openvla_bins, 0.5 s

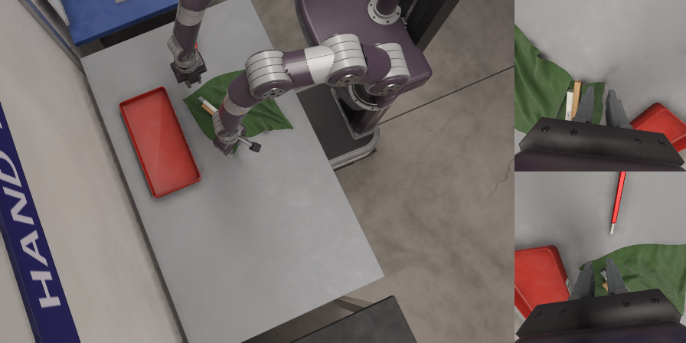R -205 -290 1498, 0 22 97, 90 -42 9, 24. L -78 -80 1464, 2 22 98, -64 76 -16, 24. Base. Camera 1462, -1 -22 -98

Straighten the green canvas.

121 176 127 129 124 112 65 128 128 128 128 128 128 66 128 128 128
